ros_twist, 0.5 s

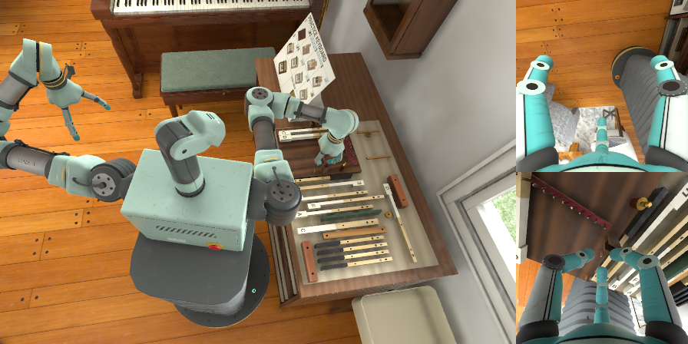R 370 -393 116, 1 1 -100, -96 -27 -1, 27, tips 0 -22 147, 19 11 146, -19 11 147. L 289 454 300, 0 0 -100, 64 -77 0, 142, tips 0 82 147, 71 -41 147, -71 -41 147. Base. Camera -248 -160 1082, 47 2 -88, 13 -99 5

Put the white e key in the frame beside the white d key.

right_twist: {linear: {x: -0.125, y: 0.019, z: -0.041}, angular: {x: -0.02, y: 0.00, z: 0.00}}
right_gripper: {position: 0.028}
right_thumb: {thumb_x: 0.000, thumb_y: 0.000, thumb_z: 0.000}
right_index: {index_x: 0.000, index_y: 0.000, index_z: 0.000}
right_middle: {middle_x: 0.000, middle_y: 0.000, middle_z: 0.000}
left_twist: {linear: {x: 0.000, y: 0.000, z: 0.000}, angular: {x: 0.00, y: 0.00, z: 0.00}}
left_gripper: {position: 0.142}
left_thumb: {thumb_x: 0.000, thumb_y: 0.000, thumb_z: 0.000}
left_index: {index_x: 0.000, index_y: 0.000, index_z: 0.000}
left_middle: {middle_x: 0.000, middle_y: 0.000, middle_z: 0.000}
cmd_vel: {linear: {x: 0.000, y: 0.000}, angular: {z: 0.000}}
